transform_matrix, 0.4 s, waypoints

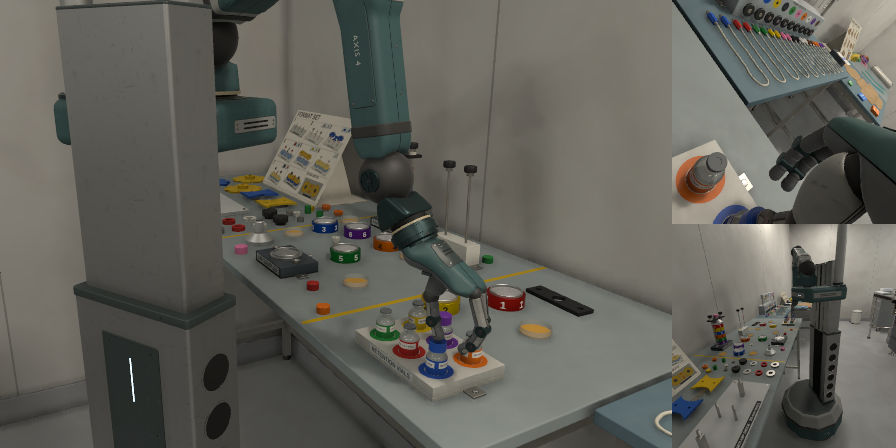R -33 -505 82, 1 1 -100, -21 -98 -1, 28, tips 14 25 123, 24 68 125, 7 68 125. Base. Camera -742 -731 444, 83 48 -27, 51 -86 1
matrix: 0.977 -0.215 0.006 -0.033 -0.215 -0.977 0.008 -0.505 0.004 -0.009 -1.000 0.082; gripper: 0.028; thumb: 0.014 0.025 0.123; index: 0.024 0.068 0.125; middle: 0.007 0.068 0.125
base: 0.000 0.000 0.000

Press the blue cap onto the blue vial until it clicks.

matrix: 0.985 -0.171 -0.019 -0.027 -0.170 -0.985 0.014 -0.504 -0.021 -0.011 -1.000 0.103; gripper: 0.051; thumb: 0.016 0.008 0.125; index: 0.024 0.082 0.125; middle: 0.007 0.082 0.125
